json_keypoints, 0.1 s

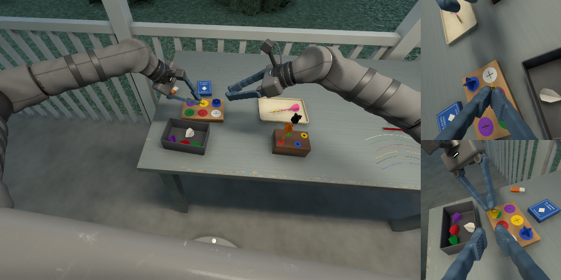R 573 14 191, 14 80 -59, 99 -16 3, 14. L 594 142 123, 24 -57 -78, -78 37 -51, 0. Camera 91 11 615, 56 9 -83, 15 -99 0
{"right": {"points": [555.2, -81.7, 261.8, 555.8, 16.5, 190.8, 589.3, 11.2, 191.9]}, "left": {"points": [566.0, 211.0, 217.1, 586.5, 145.7, 118.0, 602.1, 138.3, 128.1]}}

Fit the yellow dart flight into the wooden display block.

{"right": {"points": [555.4, -81.8, 261.4, 555.9, 16.5, 190.5, 589.4, 11.2, 191.6]}, "left": {"points": [595.1, 220.9, 214.1, 608.0, 147.4, 119.6, 625.7, 142.9, 127.6]}}
